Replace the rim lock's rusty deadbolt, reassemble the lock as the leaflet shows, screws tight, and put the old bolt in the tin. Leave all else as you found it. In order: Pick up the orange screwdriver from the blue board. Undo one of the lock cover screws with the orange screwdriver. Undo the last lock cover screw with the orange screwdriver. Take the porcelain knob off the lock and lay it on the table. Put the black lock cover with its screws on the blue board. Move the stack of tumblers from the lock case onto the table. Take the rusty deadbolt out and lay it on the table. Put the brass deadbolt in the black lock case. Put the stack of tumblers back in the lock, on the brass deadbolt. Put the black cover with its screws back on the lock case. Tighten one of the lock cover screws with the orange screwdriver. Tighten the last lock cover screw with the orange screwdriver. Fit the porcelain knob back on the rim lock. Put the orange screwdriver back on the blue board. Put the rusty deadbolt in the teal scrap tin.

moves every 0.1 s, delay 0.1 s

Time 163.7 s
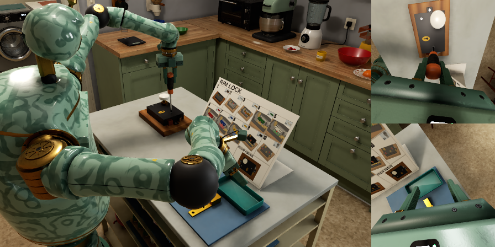C530 R543654437556581516527500404070e505590359 L483638579501600500596499529028e416562563

L499500501500504501500
L499497501500511501500
L499496501500529500500
L499498500500547499500
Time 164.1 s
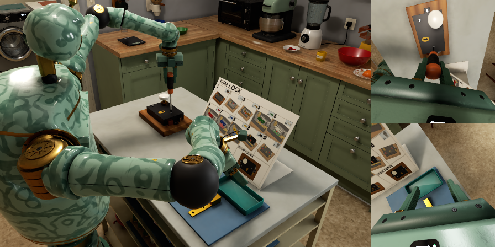C530 R543655437556581516527500404070e505590359 L483637580500600500600500507028e415564564

L499500500500555499500
L500500501500557500500
L500499501500557500500
L500499500500556499500e497516508
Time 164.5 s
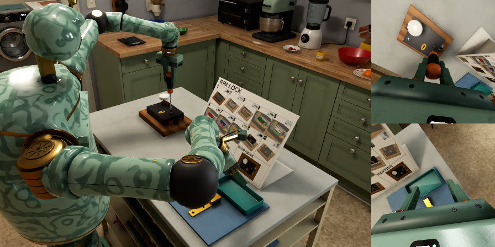C530 R543655437556581516527500404070e505590359 L483637580500600500571500429028e413570568

L500499500500556499500
L500499501500556500500
L501500500500556500500
L501500500500556499500e499512504
